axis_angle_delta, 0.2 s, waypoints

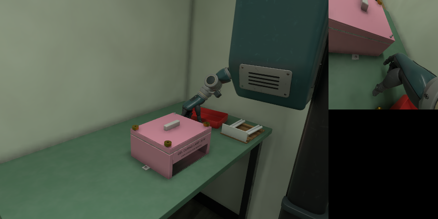R 456 -287 853, 0 2 -100, 61 79 1, 60, tips 15 -7 124, 15 93 126, 6 43 75, -10 40 66, -21 39 60. Camera -114 592 1322, 60 -71 -36, -76 -65 3

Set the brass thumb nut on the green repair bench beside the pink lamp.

position: -0.3 -1.2 0.4; rotation: 0.24 -0.02 -0.97 8.8; gripper: 4.6; thumb: 0.0 1.0 0.0; index: 0.0 -1.0 0.0; middle: 0.0 0.0 0.1; ring: 0.0 0.0 0.0; little: 0.0 0.0 0.0
